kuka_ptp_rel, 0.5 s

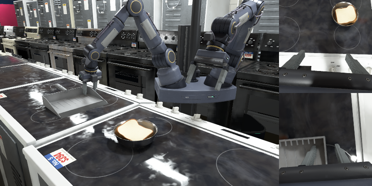R joints 43 18 -28 99 -19 43 85, 174 -628 24, -20 -16 -97, -65 76 0, 49. L joints -31 48 8 69 -18 47 -7, 568 -137 173, 32 -38 -87, -76 -65 0, 110. Torso joints 538. Camera 1295 -395 394, -94 4 -33, 4 100 -1

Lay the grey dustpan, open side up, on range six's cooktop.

R: PTP_REL {A1 -5.99, A2 -7.76, A3 -0.44, A4 -1.50, A5 -3.56, A6 10.42, A7 2.88}
